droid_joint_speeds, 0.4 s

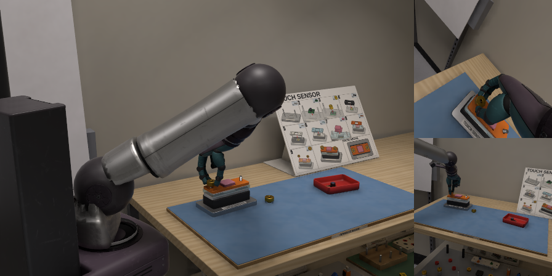R joints 47 59 72 98 -24 51 -67, 501 105 101, -1 -1 -100, 1 100 -1, 20, tips 15 30 124, 24 66 125, 7 65 124, -10 42 56, -22 42 51. Torso joints 686. Base. Camera -451 -729 571, 72 64 -26, 66 -75 -1

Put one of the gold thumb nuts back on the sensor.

[-0.35, -0.95, -0.72, 0.60, 0.31, -1.26, 1.50, 0.94, 0.000, 0.000, 0.000, 0.000, 0.000, 0.000, 0.000, 0.000, 0.000, 0.000, 0.000, 0.000, 0.000, 0.000, 0.000, 0.000, 0.000, 0.000, 0.000]
